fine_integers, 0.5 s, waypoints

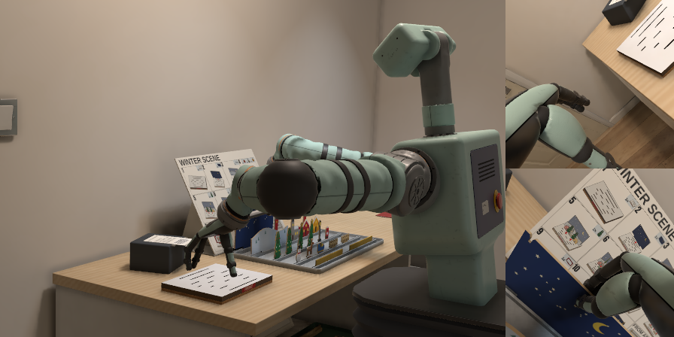R 667 -303 140, 5 0 -100, 100 -1 5, 0, tips 13 34 104, 17 45 105, 3 46 105. L 403 310 124, -1 0 -100, -100 0 1, 81, tips 13 10 103, 18 -89 104, 3 -90 105. Base. Camera -370 1470 508, 51 -85 -13, -86 -51 4
66694,-30252,13982,22112,21783,596,0,1300,3425,10389,1708,4499,10522,311,4560,10465,40335,30996,12436,22214,-22176,-82,8060,1270,1031,10332,1782,-8902,10426,345,-8952,10525,0,0,0

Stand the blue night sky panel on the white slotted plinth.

66725,-30234,15633,22117,21777,587,8,1583,4688,9920,1703,3661,10200,340,4208,10293,40322,31022,12432,22212,-22173,-76,8060,1270,1031,10332,1782,-8902,10426,345,-8952,10525,0,2,0
